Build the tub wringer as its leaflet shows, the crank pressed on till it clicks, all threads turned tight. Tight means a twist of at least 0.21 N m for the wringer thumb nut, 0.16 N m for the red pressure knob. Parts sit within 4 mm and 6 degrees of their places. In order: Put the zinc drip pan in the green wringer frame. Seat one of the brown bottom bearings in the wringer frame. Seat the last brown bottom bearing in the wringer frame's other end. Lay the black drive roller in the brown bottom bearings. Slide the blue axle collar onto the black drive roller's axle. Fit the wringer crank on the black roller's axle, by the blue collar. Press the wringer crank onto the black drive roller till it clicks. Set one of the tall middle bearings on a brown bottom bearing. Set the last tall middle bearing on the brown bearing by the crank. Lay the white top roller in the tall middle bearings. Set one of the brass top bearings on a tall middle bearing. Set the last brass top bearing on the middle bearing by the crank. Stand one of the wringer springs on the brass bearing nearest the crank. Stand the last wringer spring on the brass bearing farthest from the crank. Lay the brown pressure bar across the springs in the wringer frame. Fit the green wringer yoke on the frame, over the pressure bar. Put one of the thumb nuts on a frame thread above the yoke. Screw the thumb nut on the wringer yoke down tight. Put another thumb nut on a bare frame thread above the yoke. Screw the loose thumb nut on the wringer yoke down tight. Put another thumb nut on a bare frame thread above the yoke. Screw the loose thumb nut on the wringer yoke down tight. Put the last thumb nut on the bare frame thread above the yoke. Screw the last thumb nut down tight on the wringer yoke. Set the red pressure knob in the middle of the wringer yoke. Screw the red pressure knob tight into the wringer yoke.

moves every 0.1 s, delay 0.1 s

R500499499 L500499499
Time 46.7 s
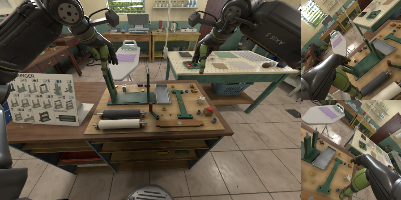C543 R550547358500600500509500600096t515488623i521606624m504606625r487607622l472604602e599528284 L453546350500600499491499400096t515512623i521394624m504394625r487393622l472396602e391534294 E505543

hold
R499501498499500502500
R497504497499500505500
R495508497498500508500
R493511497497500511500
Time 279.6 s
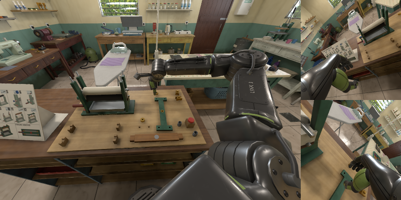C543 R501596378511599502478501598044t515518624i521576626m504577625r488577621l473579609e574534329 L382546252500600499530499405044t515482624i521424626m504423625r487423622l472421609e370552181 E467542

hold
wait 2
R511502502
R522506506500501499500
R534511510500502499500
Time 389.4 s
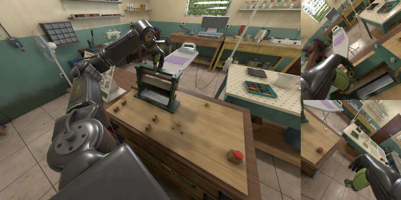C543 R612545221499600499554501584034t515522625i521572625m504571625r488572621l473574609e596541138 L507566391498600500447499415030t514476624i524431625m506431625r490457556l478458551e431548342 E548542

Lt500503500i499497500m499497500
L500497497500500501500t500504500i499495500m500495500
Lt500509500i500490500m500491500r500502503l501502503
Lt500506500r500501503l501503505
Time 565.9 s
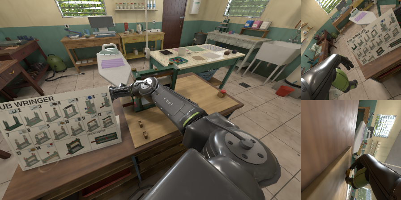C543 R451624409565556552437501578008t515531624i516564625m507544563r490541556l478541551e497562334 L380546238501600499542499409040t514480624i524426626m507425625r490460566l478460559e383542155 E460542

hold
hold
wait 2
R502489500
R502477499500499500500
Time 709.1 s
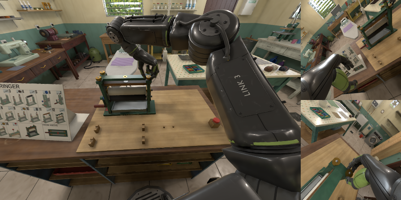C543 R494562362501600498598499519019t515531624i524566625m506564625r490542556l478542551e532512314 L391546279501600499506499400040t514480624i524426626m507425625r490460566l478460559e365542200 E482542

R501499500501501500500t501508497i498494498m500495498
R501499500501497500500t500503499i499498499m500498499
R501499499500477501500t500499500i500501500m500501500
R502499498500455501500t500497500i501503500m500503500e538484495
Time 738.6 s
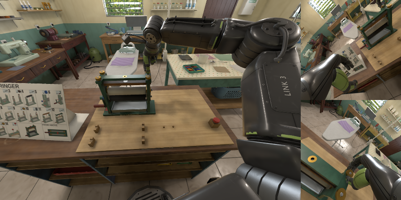C543 R493562377500600499488501599018t516532623i524564625m506566625r490541558l479540553e565515315 L391546279501600499506499400040t514480624i524426626m507425625r490460566l478460559e365542200 E482542

R505499495500508500500t501522492i498488496m500486495r500501498
R506499495500513500500t501524490i497485495m499484493l500501499
R506500494499522499500t502527488i497483494m499481492r499501499
R505500493499528499500t503528488i497482494m499479491r499502499
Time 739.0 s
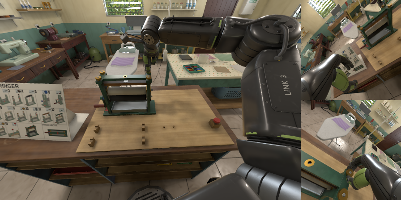C543 R494562376500600500502500600018t514534623i524565625m506568626r490542556l478541551e564513314 L391546278501600499506499400040t514480624i524426626m507425625r490460566l478460559e366542199 E482542

R506500493499520499500t505527488l500501500
Rm498476490
Rt508525489
Rt507526488i496484494m497479491
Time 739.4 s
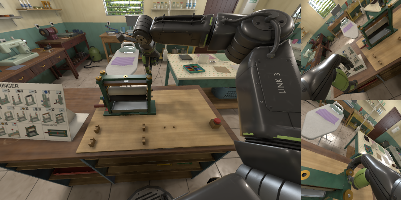C543 R494561375500600500524500597017t512536622i526565625m508570626r490543556l478542551e559511314 L392546278501600499506499400040t514480624i524426626m507425625r490460566l478460559e366542199 E482542

R507500494499500499500
R508500495499491499500t506524489i496485495m497479492e508500499
R509499496499481500500
R510499498499476500500i494481494m500482493
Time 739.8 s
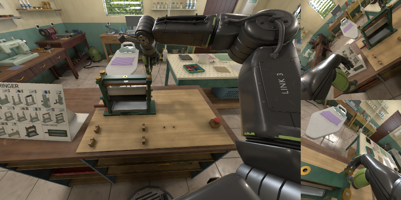C543 R495562375500600500514500599016t515537622i527568625m505568626r490543556l478542551e560512314 L392546278501600499506499400040t514480624i524426626m507425625r490460566l478460559e366542199 E482542

R510499499499477499500
R509499499500486499500t498522490i494479493m501485494
hold
Rt494522490m501487495
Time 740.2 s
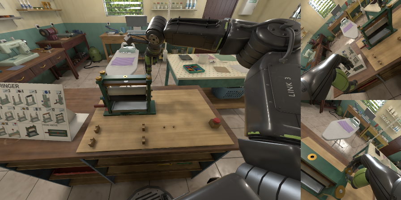C543 R495562375500600500487500599016t520536622i526570626m505566625r490543556l478542551e568515314 L392546278501600499506499400040t514480624i524426626m507425625r490460566l478460559e366542200 E482542

hold
R507499498499502500500
R506499496499511499500t492522490m501487495
R505500495499520499500e481490499
R505500495499516499500
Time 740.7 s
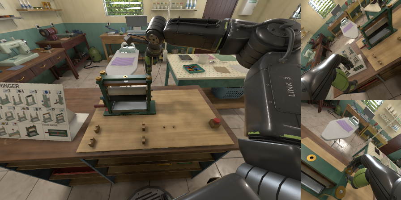C543 R495562375500600500493500600016t518537622i526570626m505566626r490543556l478542551e567515314 L392546278501600499506499400040t514480624i524426626m507425625r490460566l478460559e366542200 E482542

R506500496499507499500t494521490i496479493m501486494
hold
hold
R505500496499516500500
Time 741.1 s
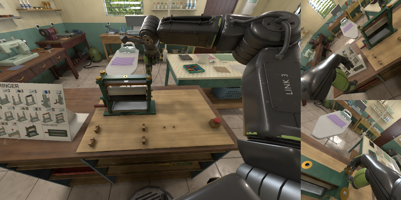C543 R495562375500600500507500600016t515537622i527569626m506568626r490543556l478542551e563512314 L392546278501600499506499400040t514480624i524426626m507425625r490460566l478460559e366542200 E482542

R502500495499529499500
R503500495499522499500
R505500495499509499500t499519491m500482493
hold
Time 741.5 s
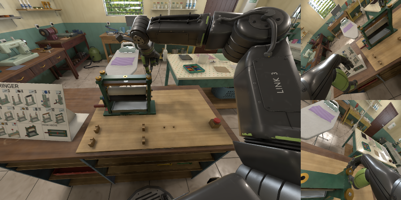C543 R494562374500600500533500594015t509538621i528567625m507570626r490543556l478542551e556511314 L392546278501600499506499400040t514480624i524426626m507425625r490460566l478460559e366542199 E482542

hold
Rt501515494i495486496m499485495
Rt500505498i498495499m499495499
Rt500499500i500501500m500501500
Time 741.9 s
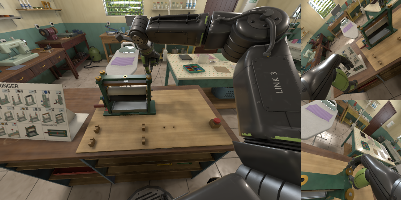C543 R494562374500600500534500594015t509538621i528567625m508570626r490543556l478542551e555510314 L392546278501600499506499400040t514480624i524426626m507425625r490460566l478460559e366542199 E482542

Rt500497500i500503500m500503500
Rt500494500i499503499m500504499
Rt502481502i498509499m500511498r500498504l501498503
Rt504481503i494508499m499510499r500499503l500499503
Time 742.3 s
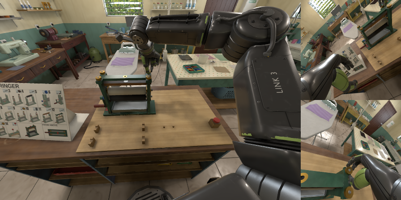C543 R494561374501600500534500594024t509535621i531574626m507574626r490543556l478542551e555511315 L392546278501600499506499400040t514480624i524426626m507425625r490460566l478460559e365542200 E482542

Rt504485503i494507500m499503500r500498507l500499504
Rt503493501i495500500m499497500r500499504l500499502
Rt502496501r500500504l501498504
Rt502496500i500496500r500500502
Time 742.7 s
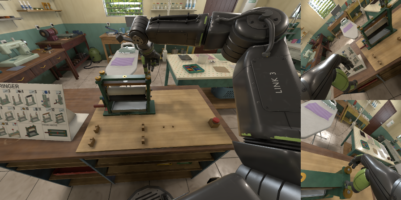C543 R494562374501600499535500594049t513518624i524582625m506581625r490541562l478540555e554511315 L391546279501600499506499400040t514480624i524426626m507425625r490460566l478460559e365542200 E482542

Rt502496500r500500502l501499503
Rr500500502
Rt501497500r500500502l500500502
Rt500497500r500499501
R501497499t499503500i500495500m500495500
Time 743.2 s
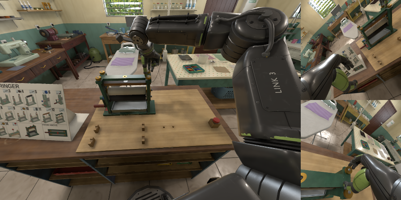C543 R494562374501600499535501594049t516515624i524579625m506579625r490541565l479539559e554511315 L391546279501600499506499400040t514480624i524426626m507425625r490460566l478460559e365542200 E482542

R501489498500499500500t499504500
R501481496500496500500t499505500i500495500m500495500
R501484491500487500500t499504500i499501500m500497500e513494494
R502492487500479501500i499499500e523497495
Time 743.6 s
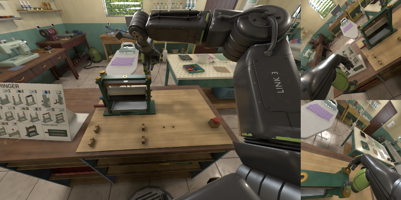C543 R494558374501600499533501595041t516518624i524575625m506574625r490540566l478539560e554510314 L391546279501600499506499400040t514480624i524426626m507425625r490460566l478460559e365542200 E482542

R502497485500475501500t500510498i499495499m500495498r500500498l501501498
R501499484500474501500t500503500i500498500m500498500r501500500l501500500
R501500484500474500500t501509499i500495500m500495499r500500498l501500498
R501499485500475500500t500496501i501501501m500502501r500500501l500500501
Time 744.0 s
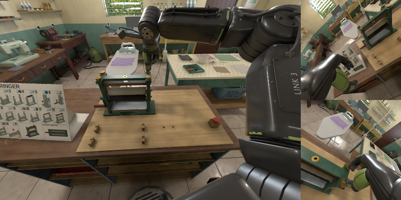C543 R494556368501600499498501600030t515525623i523571625m506570624r490540565l479539559e565510313 L391546279501600499506499400040t514480624i524426626m507425625r490460566l478460559e365542200 E482542

R501501486500477500500m500503501
R501505488500481501500i500502500e516508498
R501511492500489501500
R501514497
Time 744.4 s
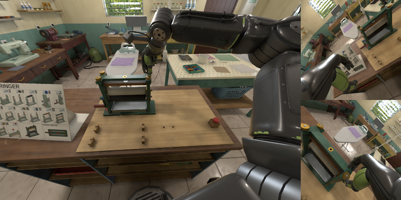C543 R494557362501600499465501594035t515522624i524572626m506572625r490540566l479539560e574514312 L391546279501600499506499400040t514480624i524426626m507425625r490460566l478460559e365542200 E482542

R501510499
R501503500500500500500
hold
hold
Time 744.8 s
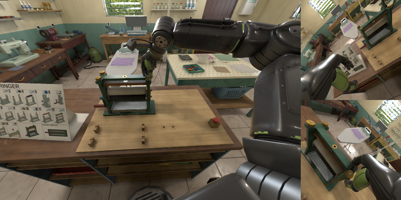C543 R493562362501600499461501592036t515522624i524572625m506572626r490540566l479539560e575516312 L391546279501600499506499400040t514480624i524426626m507425625r490460566l478460559e365542200 E482542

Rt500506500i500494500m500494500
R502499499t500511500i500488500m500488500
Rt500503500i500496500m500497500
Rt501510498i499497499m500496498r500500499l500500499
Rt502521493i499493497m500491495r500500497l500500497
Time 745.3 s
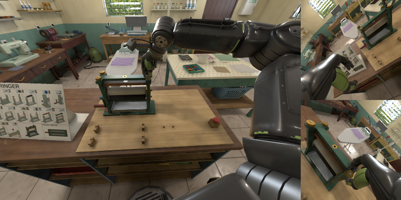C543 R494562362501600500462501592022t515528624i524564626m506566626r490540566l479539560e575516312 L391546279501600499506499400040t514480624i524426626m507425625r490460566l478460559e365542200 E482542

Rt504532486i498486495m499484493l501500497
Rt504532485i498486495m499483492r500500497
Rt503530487i498486495r500500497l501501498
Rt503530487m500481492l501500498
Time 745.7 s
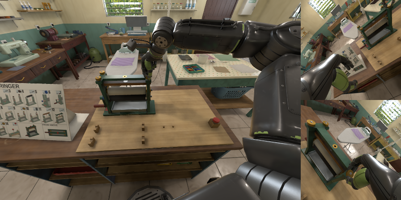C543 R494562361501600499461501592017t516532623i523563624m506566625r490540563l479539557e575516312 L391546279501600499506499400040t514480624i524426626m507425625r490460566l478460559e365542201 E482542

Rt503532486i498485495r500500497l500500498
Rl500500498
Rt503528488i499488496m498484493r500501497l500500498
R503499497500502500500t502520493i499492498m498488496l500501498
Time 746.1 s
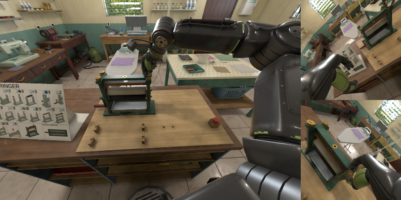C543 R494562362501600499462501592017t515532624i523562624m507566625r490540559l479540554e575516312 L391546279501600499506499400040t514480624i524426626m507425625r490460566l478460559e365542201 E482542

R504499494500506500500t501519493i499493498r500501498l500501498
R504499494499518500500t502519493m500487495
R503500495499531500500t502520492i498490496m500484493r499501499l500501499
R503500495500537499500t504523491i498487496m500481492l500501499e469482500
